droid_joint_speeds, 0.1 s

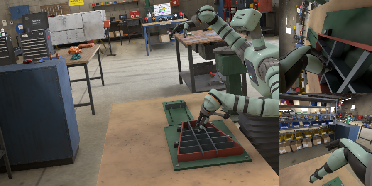R joints 146 62 -82 109 -134 102 -75, 503 -42 431, 54 51 -67, 75 -66 10, 81, tips 13 -10 103, 18 89 104, 3 90 105. L joints 11 73 11 105 128 -84 -61, 469 397 38, 45 4 -89, -3 100 3, 1, tips 13 -32 104, 16 -46 105, 4 -46 105. Torso joints 178. Base. Camera 587 1933 646, 8 -96 -25, -99 -5 -13

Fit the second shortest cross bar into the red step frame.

[0.00, -0.01, 0.00, -0.01, 0.00, 0.00, 0.00, 0.00, 0.000, 0.000, 0.000, 0.000, 0.000, 0.000, 0.000, 0.000, 0.000, -0.02, -0.01, 0.01, -0.01, 0.00, 0.00, -0.02, 0.98, -0.016, 0.125, 0.044, -0.002, -0.100, 0.035, -0.002, -0.044, 0.016, 0.000, 0.000, 0.000, 0.00]
